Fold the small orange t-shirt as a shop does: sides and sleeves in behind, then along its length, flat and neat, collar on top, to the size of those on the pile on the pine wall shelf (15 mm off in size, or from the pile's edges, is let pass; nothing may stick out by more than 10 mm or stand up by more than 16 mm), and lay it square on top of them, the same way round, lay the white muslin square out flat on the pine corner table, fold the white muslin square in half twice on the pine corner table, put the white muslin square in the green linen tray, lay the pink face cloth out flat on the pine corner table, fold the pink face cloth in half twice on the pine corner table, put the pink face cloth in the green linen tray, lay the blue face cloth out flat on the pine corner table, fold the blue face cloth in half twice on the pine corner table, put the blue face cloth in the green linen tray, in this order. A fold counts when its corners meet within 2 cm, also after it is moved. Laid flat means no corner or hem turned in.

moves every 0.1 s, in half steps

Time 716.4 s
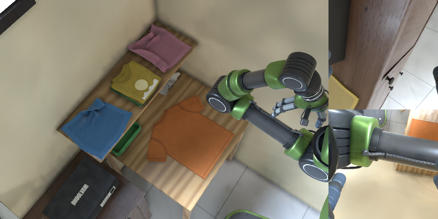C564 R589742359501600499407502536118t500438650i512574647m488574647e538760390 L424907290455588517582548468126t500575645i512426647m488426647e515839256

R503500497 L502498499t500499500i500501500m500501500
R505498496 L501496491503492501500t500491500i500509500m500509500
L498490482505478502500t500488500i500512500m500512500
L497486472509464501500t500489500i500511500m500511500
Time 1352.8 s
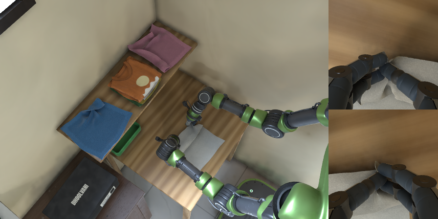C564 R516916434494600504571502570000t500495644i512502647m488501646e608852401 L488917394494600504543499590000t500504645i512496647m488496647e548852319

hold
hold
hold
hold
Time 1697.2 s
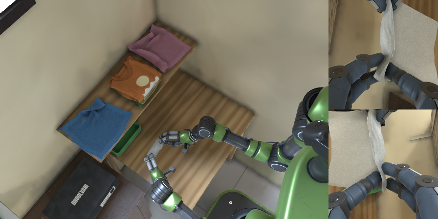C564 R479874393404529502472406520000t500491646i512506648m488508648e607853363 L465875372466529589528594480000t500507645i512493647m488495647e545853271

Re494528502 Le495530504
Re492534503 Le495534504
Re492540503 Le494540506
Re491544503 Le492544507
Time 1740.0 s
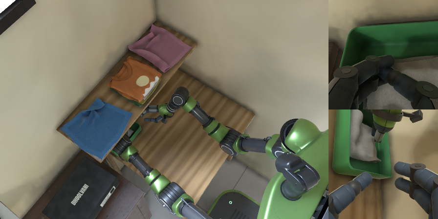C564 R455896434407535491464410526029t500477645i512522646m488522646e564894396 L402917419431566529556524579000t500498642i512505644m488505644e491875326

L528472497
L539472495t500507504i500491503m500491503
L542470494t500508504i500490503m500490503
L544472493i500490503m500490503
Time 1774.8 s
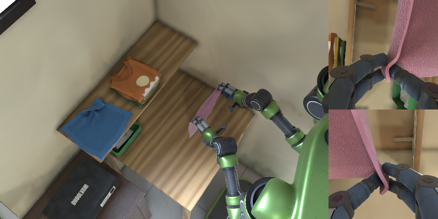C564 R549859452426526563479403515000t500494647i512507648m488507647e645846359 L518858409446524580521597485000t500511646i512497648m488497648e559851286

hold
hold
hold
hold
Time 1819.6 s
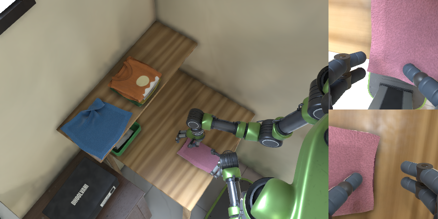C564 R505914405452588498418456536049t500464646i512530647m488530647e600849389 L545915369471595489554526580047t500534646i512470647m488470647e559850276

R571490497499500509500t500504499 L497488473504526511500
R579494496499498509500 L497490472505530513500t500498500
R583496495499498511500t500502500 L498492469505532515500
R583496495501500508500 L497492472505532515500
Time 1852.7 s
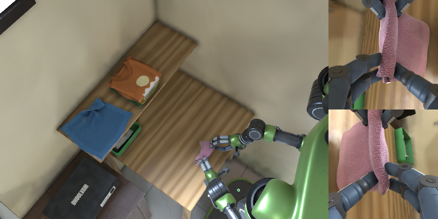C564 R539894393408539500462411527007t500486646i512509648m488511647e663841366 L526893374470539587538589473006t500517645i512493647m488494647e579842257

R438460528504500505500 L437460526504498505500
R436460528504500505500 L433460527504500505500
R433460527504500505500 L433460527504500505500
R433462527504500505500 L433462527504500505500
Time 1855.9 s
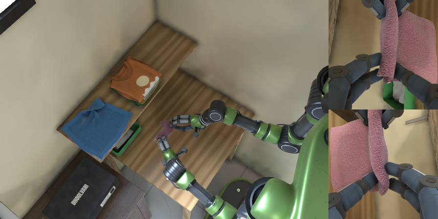C564 R492874412404529503472406520007t500486646i512509648m488511647e621852383 L479874393466529589528594480006t500517645i512493648m488494647e559852292

hold
hold
hold
hold
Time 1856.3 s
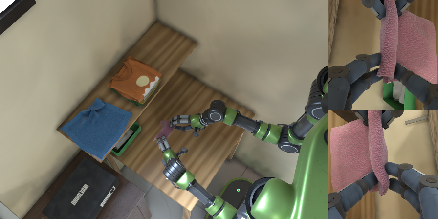C564 R492874412404529503472406520007t500486646i512509648m488511647e621852383 L479873393466529589528594480006t500517645i512493648m488494647e559852292

B500502500
B499511500
B499525500
B498539500
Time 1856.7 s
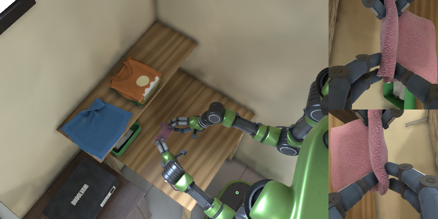C564 R489874408404529502473406520007t500486646i512509648m488511647e618852379 L476873389465529589527594480006t500517645i512493648m488494647e556852288

B498547501
B498546501
B498537501
B499521500
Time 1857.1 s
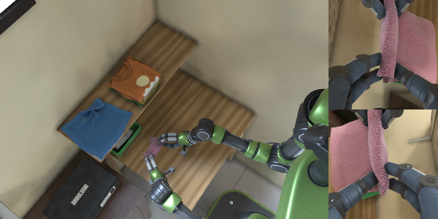C564 R477874389404529503472406519007t500486646i512509648m488511647e608852363 L464874370466529589528594481006t500517645i512493648m488494647e546852272

hold
hold
hold
hold
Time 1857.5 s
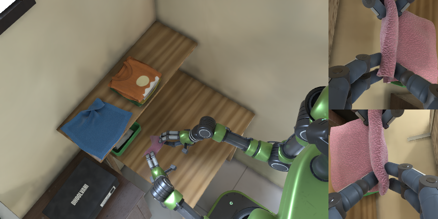C564 R479874392404529502472406520007t500486646i512509648m488511647e607852362 L466873374466529589527594480006t500517645i512493648m488494647e545852271

L494500487
hold
hold
hold
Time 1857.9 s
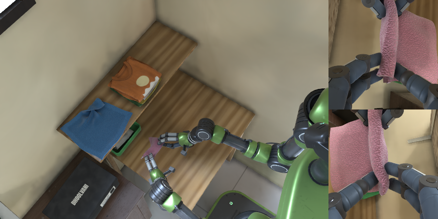C564 R478874390404529502472406519007t500486646i512509648m488511647e607852362 L464874371465529589528594480006t500517645i512493648m488494647e545852271

hold
hold
hold
hold
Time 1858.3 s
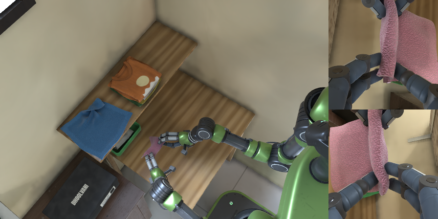C564 R478874391404529502472406520007t500486646i512509648m488511647e607852362 L465874372465529589528594480006t500517645i512493648m488494647e545852271

hold
hold
R502498499 L502498499
Re498510501 Le499510503
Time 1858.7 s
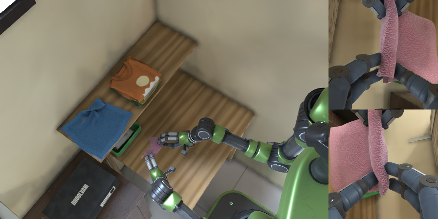C564 R478874391404529502472406520007t500486646i512509648m488511647e607852362 L465874372465529589528594480006t500517645i512493648m488494647e545852271

Re496516501 Le497516503
Re496524501 Le497524503
R502496499e494528502 L501496497e495528504
Re492532503 Le493534504
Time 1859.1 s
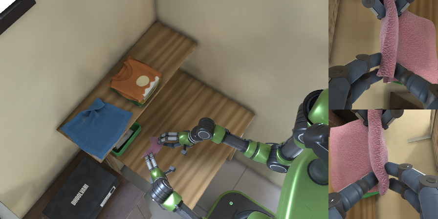C564 R478874391404529503472406520007t500486646i512509648m488511647e606855362 L465874372465529589528594480006t500517645i512493648m488494647e545855271

R502496499e492538503 Le494538506
Re491542503 Le492544507
Re489548504 Le490548508
Re487552505 Le489552510
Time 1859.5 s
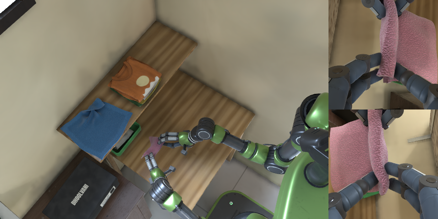C564 R478873391404529502472406520007t500486646i512509648m488511647e605861363 L465873372465529589528594480006t500517645i512493648m488494647e544861272

Re485554505 L502498499e487554511
Re483554506 Le485556511
Re481556506 Le484556514
Re479556507 Le482556515
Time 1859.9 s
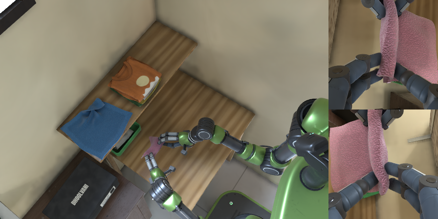C564 R478873391404529502472406520007t500486646i512509648m488511647e603869364 L465873372465529589528594480006t500517645i512493648m488494647e542870274

Re477556508 Le480556515
Re476556510 Le480556517
Re474556511 Le479556518
Re472554512 Le477556518
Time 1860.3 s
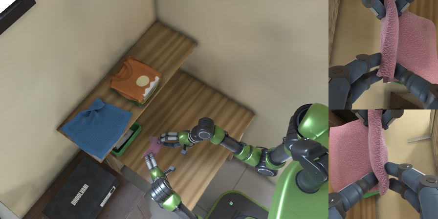C564 R478873391404529503472406520007t500486646i512509648m488511647e599878365 L465873372465529589528594480006t500517645i512493648m488494647e539878276

Re472554512 Le475554521
Re470552512 Le474554522
Re470552512 Le474554522
Re468552513 Le472552522
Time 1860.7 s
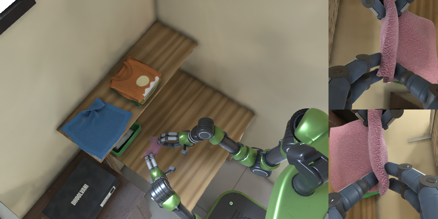C564 R478873391404529503472406520007t500486646i512509648m488511647e595886367 L465873372465529589528594480006t500517645i512493648m488494647e535887279

Re468548513 Le472548522
R502500499e472542512 Le475542521
Re476534510 Le479534518
Re480528509 L501500497e484528514
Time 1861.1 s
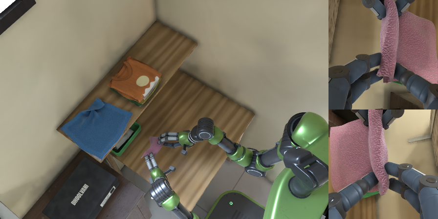C564 R478874391404529503472406520007t500486646i512509648m488511647e590893368 L465873372465529589528594480006t500517645i512493648m488494647e531894283

Le487522511
hold
L502500499
hold
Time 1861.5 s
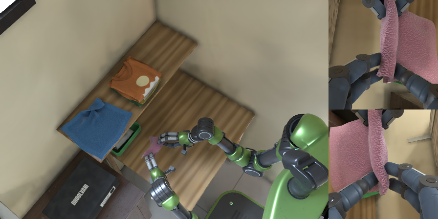C564 R478873391404529503472406520007t500486646i512509648m488511647e588896369 L465873372465529589528594480006t500517645i512493648m488494647e530897284

hold
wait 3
R487502513504500505500 L485502511504500505500
R471506527508500510500 L470506525508500510500
R457508540509500514500 L456508538509500514500
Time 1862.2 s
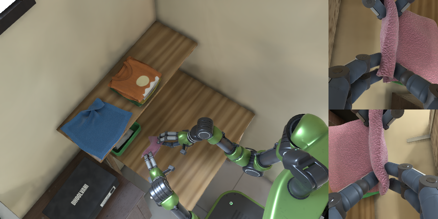C564 R476874392404527503474405518007t500487646i512509648m488511647e588896369 L463874373465527590526595482006t500516645i512493648m488494647e529896284

R452508544511500515500 L451508542511500515500
R450508546511500515500 L450508545511500515500
R450508546511502515500 L450508545511500515500
R450508546511502515500 L450508545510500518500
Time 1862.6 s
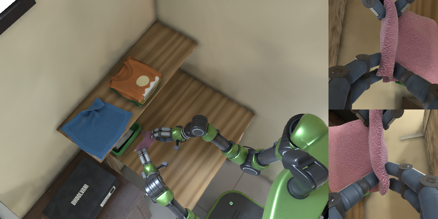C564 R468875399402519504481403513007t500487645i512510648m488512647e586895371 L455875381463519591519597487006t500516645i512493648m488494647e527896286

R448508547511502515500t500515494 L448508545510500516500
R445508548511500515500 L444510547510500516500
R443510551509500514500 L441510550509500514500
R440510554508500512500 L439510550508500512500
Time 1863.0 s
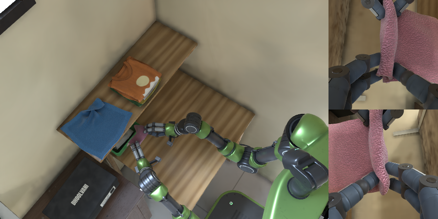C564 R460876406401512505488401508007t500487645i512510648m488512647e582894374 L447876387463512592512599492006t500516645i512492648m488494648e523894290

R440510554508500512500 L437510551508500512500
R438510553508500512500 L437510551508500512500
R438510553508502510500 L435510552508500512500
R438510553508502510500 L437512551508500510500
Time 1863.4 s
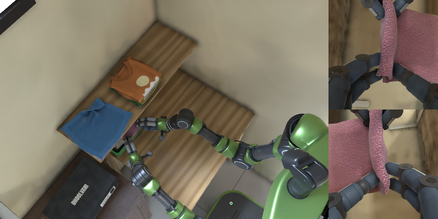C564 R449878416400505505495400504007t500487645i512510648m488512647e576891378 L436878397462505593505600497006t500516645i512492648m488494648e517892295

R438512553507502508500 L437512551507498508500
R439514550504500507500 L438514548504498507500
R440516548504500505500 L440516546
R441516545 L439516544501500504500
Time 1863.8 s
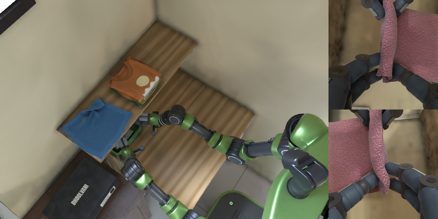C564 R439881424400500506500400501007t500487645i512510648m488512647e568887382 L426881405462500592501600500006t500516645i512492648m488494648e511888300

R443518543 L440518541
R444520540 L443520538500500500500
R448522539499500498500 L447522537
R455524534499500496500 L452522533497500497500
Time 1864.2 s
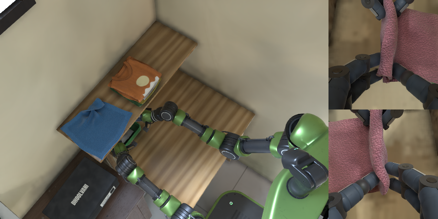C564 R430884430400500506500400500007t500487645i512510648m488512647e561881387 L416884412462500593500600500006t500516645i512492648m488494648e503882306

R460526531496500493500 L459524529494500496500
R466528524495500491500 L466528524493498492500
R470530523495502491500 L469530521493498492500
R473530520494502489500 L472532518492500490500
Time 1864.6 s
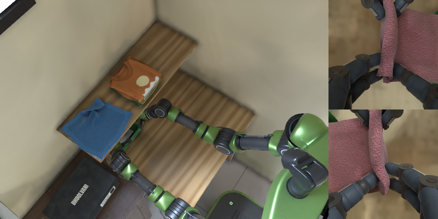C564 R423889435400504505496400503007t500487645i512510648m488512647e554876391 L410889416462504592504600497006t500516645i512492648m488494648e498876310

R475530519492500490500 L474530517492500490500
R483522512 L481522513
hold
R499502503499500498500
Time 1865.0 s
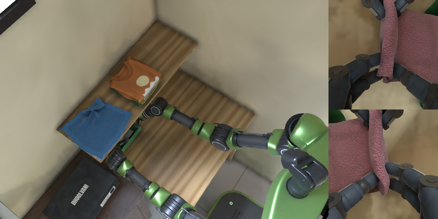C564 R420893437400508505492401506007t500487645i512510648m488512647e550871394 L406893419462508592508599494006t500516645i512492648m488494648e493872313

R502498499
hold
hold
hold
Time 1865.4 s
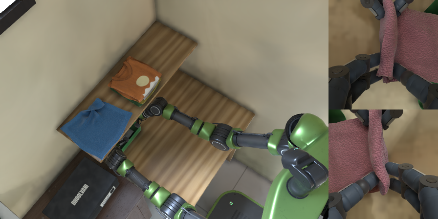C564 R420893438401509505492401506007t500487645i512510648m488512647e550871394 L406893419462509592509599494006t500516645i512492648m488494648e493872313

hold
R504498499 L503496497
R506496498
hold
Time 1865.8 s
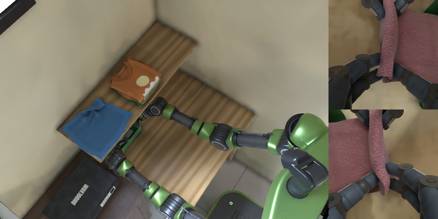C564 R420893438401509505492401506007t500487645i512510648m488512647e550871394 L406893419462509592509599494006t500516645i512492648m488494648e493872313

hold
hold
hold
hold
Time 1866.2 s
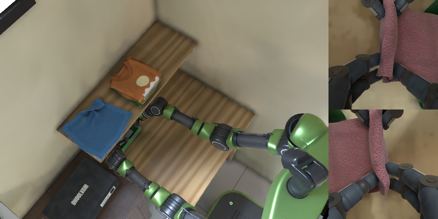C564 R420893437401509505492401506007t500487645i512510648m488512647e550871394 L406893419462509592509599494006t500516645i512492648m488494648e493872313

hold
R499500503 L498500501
R494504506 L493504504
R491508510 L489508506
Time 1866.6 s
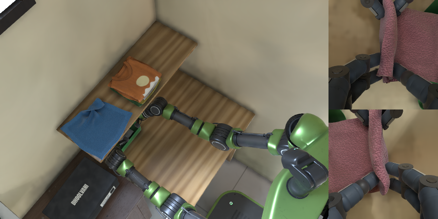C564 R419893438401509505492401506007t500487645i512510648m488512647e550870394 L406893419462509592509599494006t500516645i512492648m488494648e493871314

R490512508 L487510506
R492512507499500498500 L491514505
R497514503 L494514502497500499500
R502516499499500496500 L502514499497500497500
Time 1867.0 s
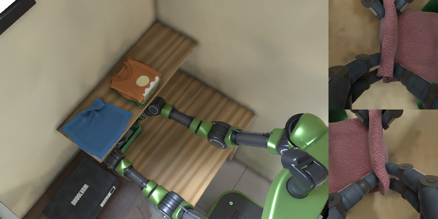C564 R417896439401509505491401506007t500487645i512510648m488512647e547868395 L404896420462509592509599494006t500516645i512492648m488494648e491869315

R506516498499500496500 L505516496496500495500
R509514495496500495500 L510516492496500495500
R512514492495500491500 L512516492494500494500
R516514490492500490500 L515514489493500492500
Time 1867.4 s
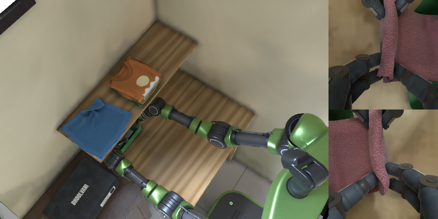C564 R418898439401512505488401508007t500487645i512510648m488512647e547868395 L405898420462512592512599492006t500516645i512492648m488494648e491869315

R517512488492500488500 L517512488492500490500
R519512487492500488500 L518510485492500488500
R519512487491500486500 L518510485491500486500
R521512487489500485500 L518510485489500485500
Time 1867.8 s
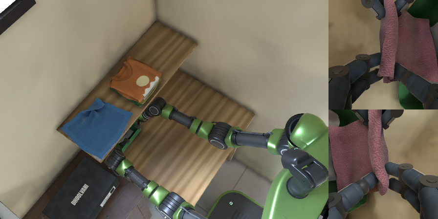C564 R421901437402519504482402513007t500487646i512510648m488512647e548869395 L407901418463518591518598488006t500516645i512493648m488494648e492870314

R519508487489500485500 L516510486488500483500
R516506490492500488500 L513506489
hold
L505500496497500497500
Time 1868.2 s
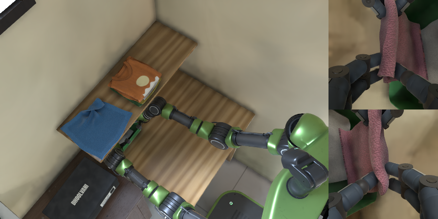C564 R423903435403525503475405517007t500487646i512510648m488511647e549869395 L409902416465525590525595483006t500517645i512493648m488494648e492870314

hold
hold
hold
hold
R499486503504500505500 L500486500504500505500
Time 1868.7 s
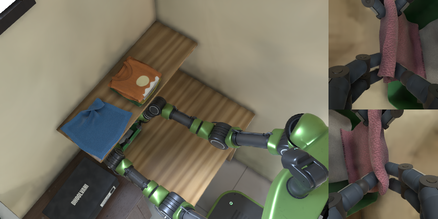C564 R423903435403526503475405517007t500487646i512510648m488511647e548869395 L409903416465526590525595482006t500517645i512493648m488494648e492870315

R497474503508500510500 L496474501508500512500
R493466504510500516500 L493466504511500515500
R493462504512500517500 L493462504512500517500
R492462507512502517500 L491464505512500517500
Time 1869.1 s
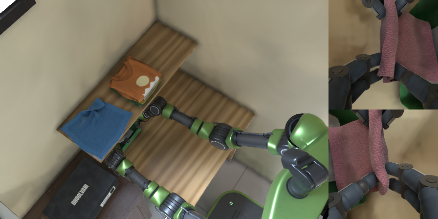C564 R421898436402518504482402512007t500487646i512510648m488512647e549870394 L408898417463519591518598487006t500516645i512493648m488494648e493871314

R490464508512500517500 L490466508512500517500
R489470510511500515500 L486468509512500517500
R487474511510500516500 L486472509511500515500
R487480511508500512500 L484478510508500512500
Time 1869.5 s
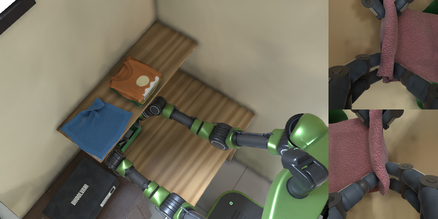C564 R419893438401510505490401507007t500487645i512510648m488512647e549870394 L406893419462510592510599493006t500516645i512493648m488494648e493871314

R487484511508500510500 L484484510506500511500
R487488511 L484490510504500507500
R487494511504500505500 L486496509504500505500
R487498511504502505500 L486496509504500505500
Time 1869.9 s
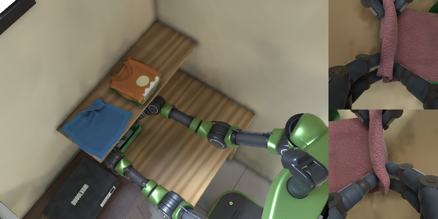C564 R417892440400506505494400504007t500487645i512510648m488512647e548868395 L403892421462506592506600496006t500516645i512493648m488494648e491869315

R487498511 L486498509
hold
R497496503501500502500
L500496500
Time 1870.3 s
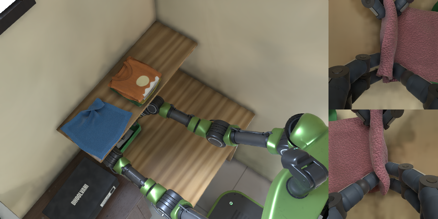C564 R415892441400505506496400503007t500487645i512510648m488512647e546865396 L401892422462505592505600497006t500516645i512492648m488494648e489866316

hold
hold
hold
hold
hold
